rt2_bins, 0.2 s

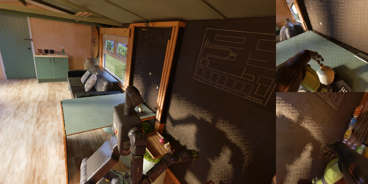R 488 -281 930, 77 7 -63, 63 -19 75, 70, tips 15 4 124, 21 89 125, 4 90 125, -12 90 122, -28 92 108. L 449 734 813, 43 10 -89, -9 -98 -16, 73, tips 15 -2 125, 24 -90 126, 6 -90 126, -10 -41 64, -22 -40 57. Base. Camera -279 -902 1761, 35 86 -37, 94 -33 11

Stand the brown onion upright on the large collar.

0 128 128 128 128 128 128 70 128 128 128 128 128 128 128 128 128 128 128 128 128 128 128 123 129 149 128 128 128 39 128 134 128 128 123 128 128 123 128 128 128 128 128 128 129 128 128 128
